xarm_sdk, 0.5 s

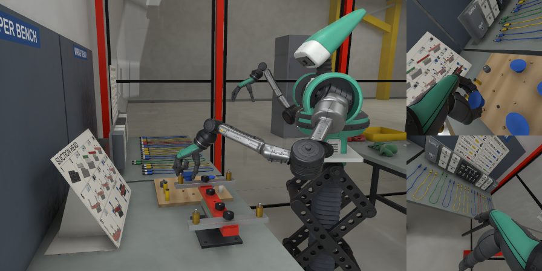R 377 -481 304, 0 0 -100, 100 0 0, 96, tips 15 -12 123, 21 106 124, 4 106 125, -13 107 122, -28 104 102. L 534 291 85, 0 1 -100, -99 11 0, 26, tips 15 -26 124, 24 -68 125, 6 -66 125, -10 -40 62, -21 -40 56. Base. Camera 279 1348 463, 18 -96 -20, -98 -18 1
right.set_servo_cartesian([376.8, -480.7, 303.7, 179.9, 0.2, 90.2])
right.set_gripper_position(850)
right.move_thumb(15.0, -12.1, 123.1)
right.move_index(21.1, 105.7, 124.2)
right.move_middle(4.0, 106.3, 125.3)
right.move_ring(-12.5, 106.7, 121.6)
right.move_little(-28.1, 104.4, 102.2)
left.set_servo_cartesian([534.2, 290.6, 84.5, -179.8, 0.4, -96.5])
left.set_gripper_position(232)
left.move_thumb(15.1, -26.0, 123.5)
left.move_index(24.2, -67.9, 124.9)
left.move_middle(6.2, -66.4, 124.6)
left.move_ring(-9.6, -40.1, 61.9)
left.move_little(-20.7, -39.8, 55.8)
base.move(0.0, 0.0, 0.0)

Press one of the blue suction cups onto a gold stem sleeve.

right.set_servo_cartesian([376.6, -480.6, 303.9, 179.8, 0.3, 90.2])
right.move_thumb(14.9, -12.0, 123.1)
left.set_servo_cartesian([509.9, 369.4, 171.1, -179.3, 1.0, -96.5])
left.set_gripper_position(99)
left.move_thumb(16.3, -43.4, 118.8)
left.move_index(22.7, -57.1, 122.0)
left.move_middle(6.0, -57.5, 121.7)
left.move_ring(-9.5, -41.0, 57.1)
left.move_little(-21.0, -40.6, 52.5)
base.move(-0.2, 0.1, 0.0)
